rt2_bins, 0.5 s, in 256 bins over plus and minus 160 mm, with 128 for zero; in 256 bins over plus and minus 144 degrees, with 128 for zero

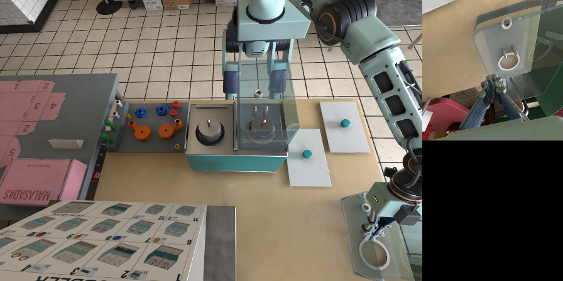R 816 253 123, 48 -1 -88, 4 100 1, 2. Base. Camera 827 -144 780, -41 -8 -91, -4 100 -7

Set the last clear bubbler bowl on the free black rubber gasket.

0 110 102 192 128 128 128 255 128 128 128
